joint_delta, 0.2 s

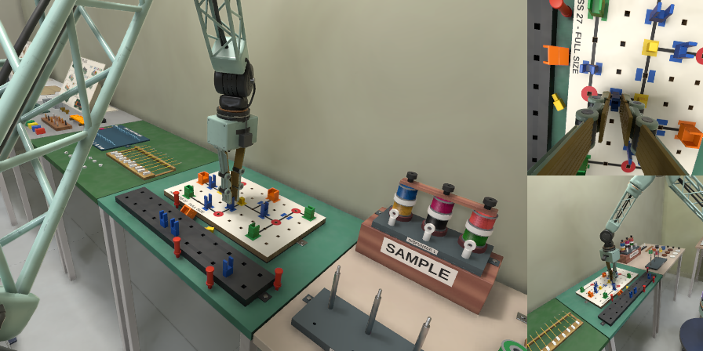R joints -30 40 103 0 37 120, 698 379 51, 0 0 -100, 100 0 0, 18. Torso joints 57. Base. Camera 103 -249 530, 69 58 -43, 67 -74 7

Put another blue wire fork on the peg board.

R500500500500501500507 B500500500
